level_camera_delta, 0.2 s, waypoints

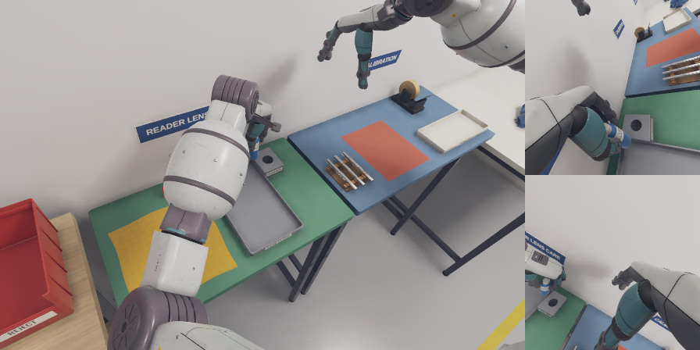R 238 382 695, 0 100 0, -53 0 85, 119, tips 21 -14 152, 34 130 154, 9 130 155. L 26 592 631, -6 100 5, -37 2 -93, 24, tips 23 -35 153, 33 -79 154, 8 -81 154. Base. Camera 1586, 6 76 65, 100 -8 0

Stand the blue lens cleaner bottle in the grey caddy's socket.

R500500500500500500500t500500500i500500500m499500500 L535507515501495500485t501484495i499507498m500509497 B500500500
